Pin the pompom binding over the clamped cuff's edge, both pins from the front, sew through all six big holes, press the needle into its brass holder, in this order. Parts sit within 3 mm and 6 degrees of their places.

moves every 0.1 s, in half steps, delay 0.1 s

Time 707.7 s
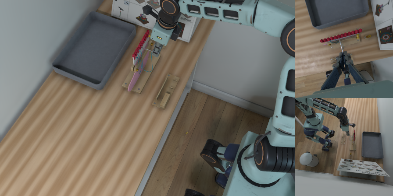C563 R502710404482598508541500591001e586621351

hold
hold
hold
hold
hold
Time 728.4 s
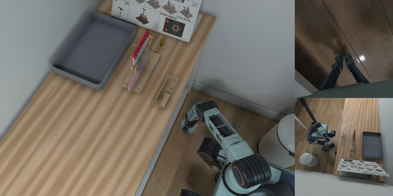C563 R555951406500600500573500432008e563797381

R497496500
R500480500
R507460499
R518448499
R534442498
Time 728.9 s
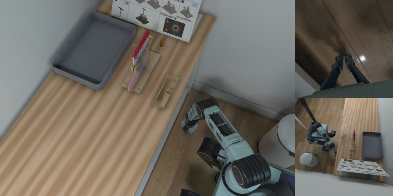C563 R556945406500600501573501432007e563788385

R547446497
R542458499
R531472498
R516486499
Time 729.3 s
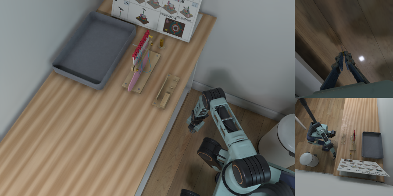C563 R565934406499600501573501432007e570777390

hold
R500500500
hold
hold
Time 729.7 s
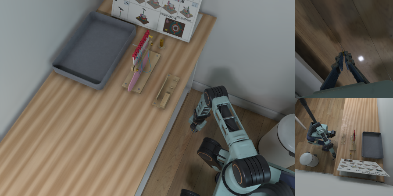C563 R566933406500600501573501432007e570776390

R500498500500502500500
R497492503500506500500
R496482507500512500500
R493472510500518500500
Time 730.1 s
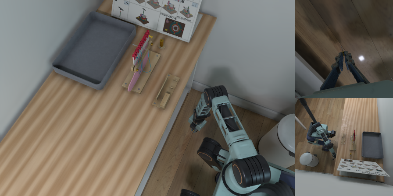C563 R565931406500600501570501429007e570774390

R490464510499526499500
R488454511499532499500
R486444511500538500500
R483436511499542501500e493438501
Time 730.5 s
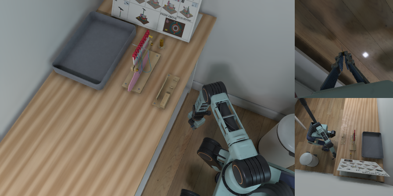C563 R563921409500600501551501414007e566765390

R480428511497546500500
R480422508499552499500e486428494
R480416505500556500500e483420488
R480410502499558501500e484414483
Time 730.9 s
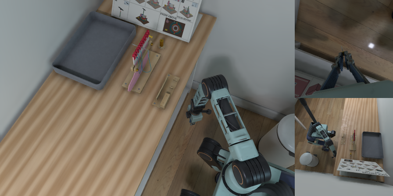C563 R558904411500600501514501401007e563748389

R477406496497562500500e488412478
R480402491499564499500e488410473
R479400487499564499500e487408466
R483394485499568501500e493406460
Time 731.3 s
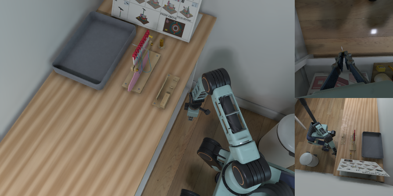C563 R553882409500600501467501406007e560728383

R500394492499568501500e507408458
R520388503499570501500e528406457
R534386510497570500500e541410456
R542386507497570500500e548414452
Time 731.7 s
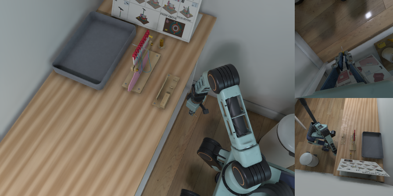C563 R556858409500600500424500435007e565707373

R547390503499568499500e547420448
R561394509499566499500e555430448
R580396515499564499500e562438450
R592398513497560500500e567444448
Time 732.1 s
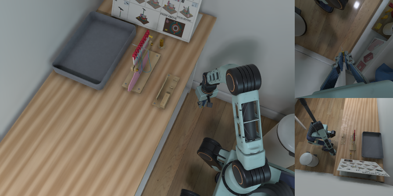C563 R570833411500600500402500481007e577691361

R588410506499556501500e560452450
R582418500500552500500e548458449
R574428494499546499500e538466450
R563440491499540499500e528474457
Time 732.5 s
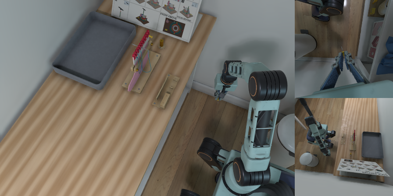C563 R587815410499600500402499520007e588681349

R553450489499534499500e522480463
R539462488499526499500e515484469
R527476491499518499500e509490480
R517486495499512499500
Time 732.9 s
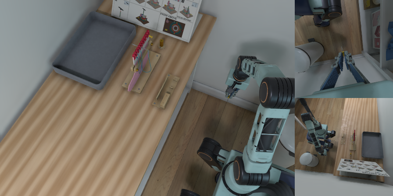C563 R596806408500600500408500540007e592678342

hold
R500498500
hold
hold
